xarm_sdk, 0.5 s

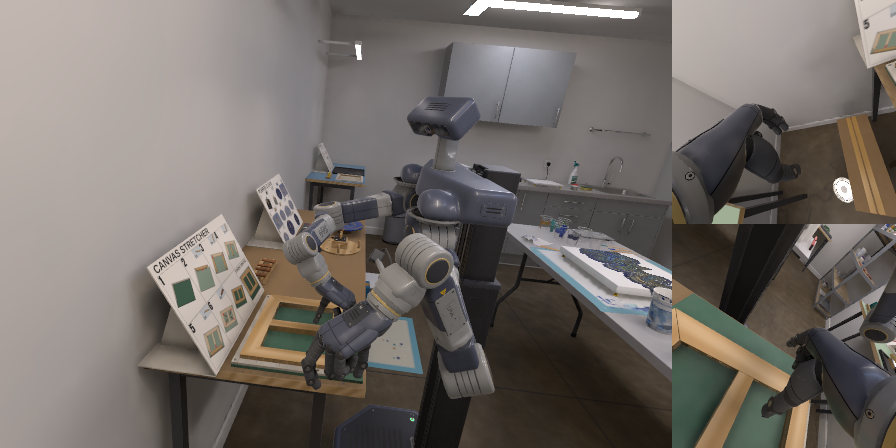R 280 199 77, 0 1 -100, -100 3 0, 72, tips 15 -12 123, 15 106 124, 6 44 74, -10 41 66, -22 39 60. L 270 554 212, 1 0 -100, -92 -39 -1, 58, tips 15 -10 125, 23 -83 125, 7 -83 125, -10 -40 66, -22 -39 59. Base. Camera 274 1039 626, 4 -95 -31, -99 -7 9
right.set_servo_cartesian([280.5, 198.8, 77.2, -180.0, 0.3, -91.5])
right.set_gripper_position(635)
right.move_thumb(14.9, -12.1, 123.0)
right.move_index(15.2, 105.6, 123.7)
right.move_middle(6.2, 43.7, 74.0)
right.move_ring(-10.3, 40.6, 65.6)
right.move_little(-21.6, 39.3, 59.6)
left.set_servo_cartesian([269.9, 553.8, 211.8, -179.6, -0.3, -67.2])
left.set_gripper_position(514)
left.move_thumb(15.3, -10.1, 124.6)
left.move_index(23.2, -82.9, 125.5)
left.move_middle(6.6, -83.2, 125.4)
left.move_ring(-9.9, -40.1, 66.1)
left.move_little(-21.5, -38.8, 59.5)
base.move(0.0, 0.0, 0.0)

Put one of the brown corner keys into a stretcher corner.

right.set_servo_cartesian([279.5, 83.3, 67.9, -180.0, 0.0, -120.6])
right.set_gripper_position(476)
right.move_thumb(15.0, -1.3, 124.3)
right.move_index(15.3, 92.4, 125.1)
right.move_middle(6.3, 43.7, 73.8)
right.move_ring(-10.4, 40.6, 64.9)
right.move_little(-21.1, 39.5, 59.3)
left.set_servo_cartesian([270.2, 552.9, 212.2, -179.5, -0.3, -67.2])
left.set_gripper_position(518)
left.move_thumb(15.2, -10.3, 124.6)
left.move_index(23.2, -83.1, 125.5)
left.move_middle(6.6, -83.4, 125.4)
left.move_ring(-9.9, -40.1, 66.2)
left.move_little(-21.3, -38.8, 59.5)
base.move(0.1, 0.1, 0.0)
